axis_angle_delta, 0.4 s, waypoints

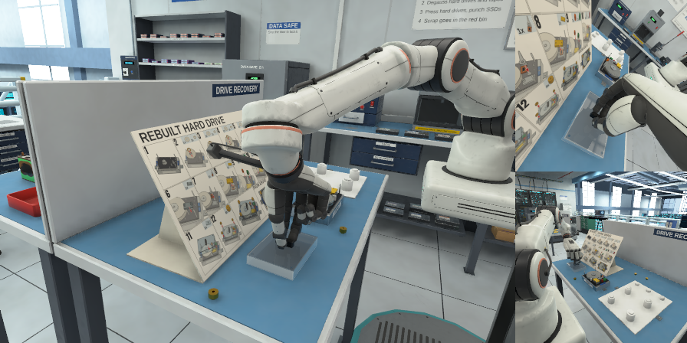R 433 509 40, 0 -4 -100, 1 -100 4, 9, tips 22 51 177, 34 81 178, 9 81 178, -14 57 94, -31 56 85. Base. Camera 218 1053 369, 45 -84 -31, -88 -48 4

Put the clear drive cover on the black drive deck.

position: 0.0 0.0 0.4; gripper: 0.0; thumb: 0.1 2.0 -0.7; index: -0.2 -0.9 -0.3; middle: -0.1 -0.9 -0.4; ring: 0.0 0.0 -0.7; little: 0.2 0.1 -0.7
